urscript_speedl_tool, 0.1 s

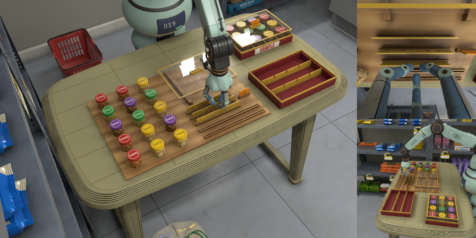R 86 974 984, 0 100 1, 100 0 -4, 16, tips 0 -16 147, 14 8 146, -14 8 147. Base. Camera 1048, -5 73 68, 100 6 0

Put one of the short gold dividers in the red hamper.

speedl(in_tool([-0.004, -0.003, 0.000, 0.00, 0.00, 0.00]), a=5)
rq_move(225)
set_thumb([0.000, 0.000, 0.000])
set_index([0.000, 0.000, 0.000])
set_middle([0.000, 0.000, 0.000])
set_base([0.000, 0.000, 0.00])
